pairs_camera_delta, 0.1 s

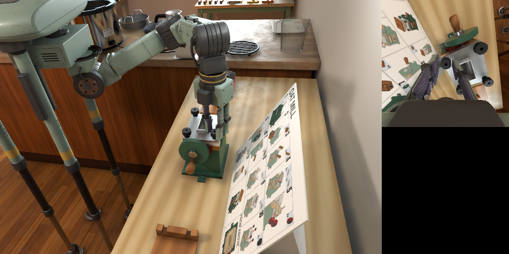R 65 4 777, 9 80 60, -77 -32 55, 31. Base. Camera 645, -9 -80 -60

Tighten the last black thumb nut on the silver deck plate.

position x=+0 y=-1 z=-1 rotation rx=-2.6 ry=-23.0 rz=-17.3
